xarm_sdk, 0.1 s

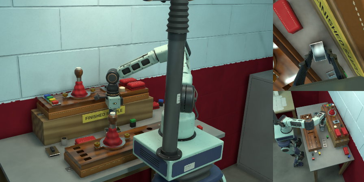R 498 19 48, 0 0 -100, 95 -32 0, 49. Base. Camera -784 778 751, 77 -55 -32, -57 -82 3
arm.set_servo_cartesian([497.5, 18.8, 48.1, 179.8, 0.0, 71.2])
arm.set_gripper_position(300)
base.move(0.0, 0.0, 0.0)

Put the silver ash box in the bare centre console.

arm.set_servo_cartesian([496.9, 18.4, 63.1, 179.8, 0.0, 71.0])
arm.set_gripper_position(251)
base.move(0.0, -0.1, 0.0)
